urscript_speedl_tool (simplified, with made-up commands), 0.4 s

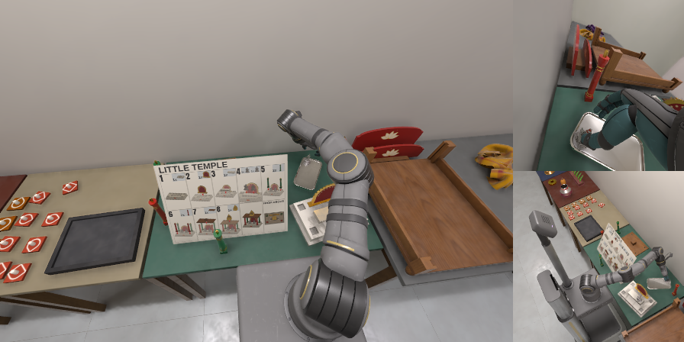R 233 627 620, 12 92 37, 89 7 -46, 40, tips 13 13 104, 18 66 106, 4 65 105. Base. Camera 712, 0 78 63, 100 0 0

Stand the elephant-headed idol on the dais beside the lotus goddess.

speedl(in_tool([-0.009, 0.002, 0.020, -0.02, 0.00, 0.05]), a=5)
rq_move(160)
set_thumb([0.000, 0.015, 0.001])
set_index([0.000, -0.015, 0.000])
set_middle([0.000, -0.013, 0.000])
set_base([0.000, 0.000, 0.000])
